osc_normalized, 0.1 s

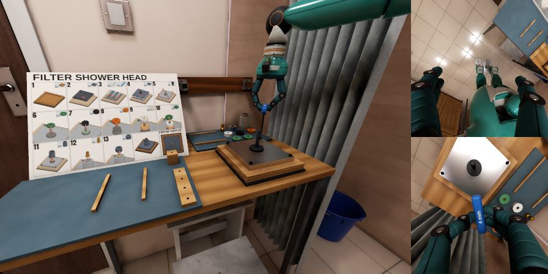R 318 -593 161, 1 2 -100, 99 12 1, 10, tips 0 -14 145, 12 13 146, -12 15 146. L 342 184 389, 0 -7 -100, 4 -100 7, 126, tips 0 75 145, 12 -74 147, -12 -74 147. Base. Head -52 22. Camera 165 -73 250, 58 -73 -37, -78 -62 0

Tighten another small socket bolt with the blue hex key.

[0.000, 0.003, 0.001, -0.004, -0.003, 0.348, 1.00, 0.000, 0.000, 0.000, 0.000, 0.000, 0.000, 0.000, 0.000, 0.000, 0.000, 0.000, 0.000, 0.000, 0.000, 0.000, -1.00, 0.000, 0.000, 0.000, 0.000, 0.000, 0.000, 0.000, 0.000, 0.000, 0.000, 0.000, 0.000, 0.000, 0.000]
